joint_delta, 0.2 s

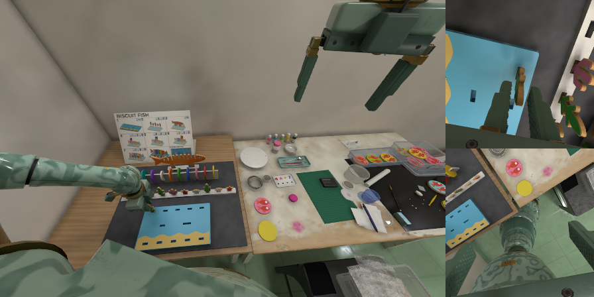R joints 133 26 -100 92 -95 121 -156, 398 -105 594, 0 0 -100, 0 -100 0, 110. L joints 68 74 -116 109 76 -55 -8, 283 403 89, 0 0 -100, 94 34 0, 21. Torso joints 480. Base. Camera 106 22 719, 67 18 -71, 26 -96 0

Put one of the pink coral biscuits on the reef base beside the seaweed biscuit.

L500502500502499499501500 B500500500
